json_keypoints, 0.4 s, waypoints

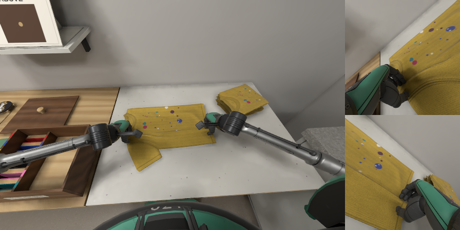R 423 -207 845, 0 1 -100, 100 -2 0, 22, tips 15 29 124, 21 65 125, 4 67 125, -12 68 122, -28 70 109. L 412 166 845, 1 -1 -100, -100 2 -1, 22, tips 15 -29 123, 21 -65 125, 4 -66 125, -12 -68 122, -28 -70 109. Base. Head -5 48. Camera 99 -7 1373, 63 -6 -78, -9 -100 0
{"right": {"points": [422.7, -207.9, 965.2, 401.6, -206.6, 845.3, 443.7, -207.3, 845.2], "thumb": [15.4, 28.8, 123.6], "index": [20.7, 65.3, 124.7], "middle": [3.9, 66.6, 124.5], "ring": [-12.3, 67.9, 121.6], "little": [-27.8, 69.8, 109.3]}, "left": {"points": [411.5, 166.6, 965.1, 391.2, 166.3, 845.0, 433.0, 165.3, 845.2], "thumb": [15.2, -28.8, 123.4], "index": [20.7, -65.2, 124.7], "middle": [4.0, -66.1, 124.6], "ring": [-12.4, -67.7, 121.8], "little": [-28.0, -69.9, 109.3]}, "base": [0.0, 0.0, 0.000], "head": [-0.086, 0.836]}

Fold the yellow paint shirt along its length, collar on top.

{"right": {"points": [423.4, -207.8, 961.3, 404.4, -206.7, 841.5, 440.4, -207.3, 841.2], "thumb": [16.1, 35.7, 122.0], "index": [20.7, 63.4, 124.0], "middle": [3.9, 66.6, 125.5], "ring": [-12.3, 62.5, 121.6], "little": [-27.7, 64.8, 109.3]}, "left": {"points": [412.4, 167.2, 962.0, 395.1, 167.1, 842.1, 429.3, 166.3, 842.0], "thumb": [16.1, -36.9, 121.7], "index": [20.6, -62.6, 123.9], "middle": [4.0, -65.0, 123.8], "ring": [-12.4, -62.4, 121.8], "little": [-28.0, -63.5, 109.3]}}
